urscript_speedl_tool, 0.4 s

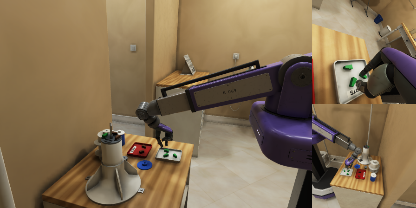R 53 512 908, 7 99 -13, 88 1 48, 0, tips 15 34 122, 16 62 122, 6 36 86, -9 31 78, -18 32 70. Camera 584, 1 30 95, 100 -2 0

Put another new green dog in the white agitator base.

speedl(in_tool([-0.075, 0.103, 0.063, 0.01, 0.33, 0.00]), a=5)
rq_move(252)
set_thumb([0.000, 0.000, 0.000])
set_index([0.000, 0.000, 0.000])
set_middle([0.000, 0.000, 0.000])
set_ring([0.000, 0.000, 0.000])
set_little([0.000, 0.000, 0.000])
